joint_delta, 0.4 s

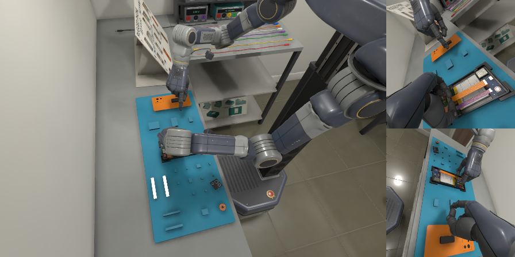R joints 57 43 -75 107 57 -89 -25, 415 -157 874, -10 -16 -98, 48 86 -19, 0, tips 33 78 94, 29 110 121, 5 40 64, -10 37 59, -22 38 55. L joints -8 31 3 77 32 -100 -72, 489 61 828, 0 5 -100, -7 100 5, 1, tips 17 -35 106, 18 -57 108, 6 -44 68, -10 -41 61, -22 -40 55. Torso joints 576. Base. Camera 553 447 1518, -18 -55 -82, -97 24 5

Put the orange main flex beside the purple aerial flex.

Rt500500500i500500499m500499500r500500500l500500501 L496485496499485530505499t500497498i500502499m500500500r500500500l501500500 B500500500
